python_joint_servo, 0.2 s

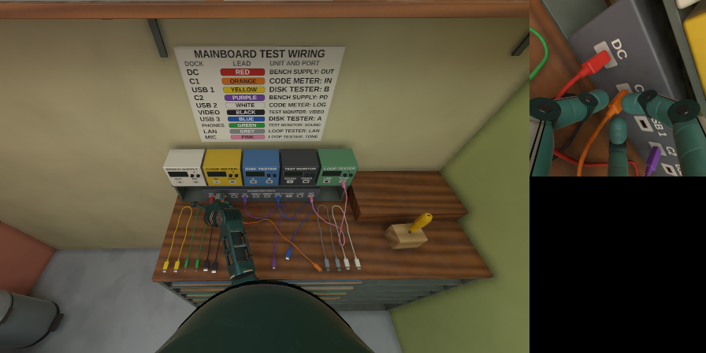R joints -18 11 84 30 -60 50, 596 183 57, 83 5 -55, 33 -84 42, 18, tips 0 -19 152, 11 7 150, -18 10 152. Torso joints 766. Base. Head 0 50. Camera 106 0 807, 64 0 -77, 0 -100 0
arm.servo_j([-0.309, 0.200, 1.472, 0.518, -1.041, 0.865])
arm.gripper.move(0.018)
arm.move_thumb(0.000, -0.019, 0.152)
arm.move_index(0.011, 0.007, 0.150)
arm.move_middle(-0.018, 0.010, 0.152)
torso.move(0.766)
base.move(0.000, 0.000, 0.000)
head.move(0.001, 0.873)

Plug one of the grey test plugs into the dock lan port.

arm.gripper.move(0.022)
arm.move_thumb(0.000, -0.019, 0.153)
arm.move_index(0.016, 0.009, 0.152)
arm.move_middle(-0.018, 0.011, 0.152)
head.move(0.000, 0.871)
